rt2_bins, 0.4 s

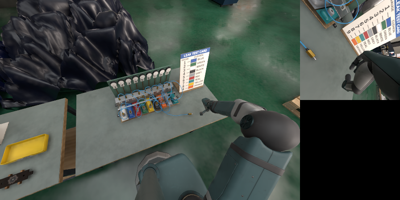R 515 421 901, 36 -19 -91, 26 96 -9, 10, tips 18 29 106, 18 64 108, 6 43 74. Base. Head 70 60. Camera -39 236 1643, 17 47 -87, 94 -34 0

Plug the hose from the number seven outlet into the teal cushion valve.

0 128 128 128 128 128 128 229 128 128 128 128 128 128 128 128 128 81 128 128 128 128
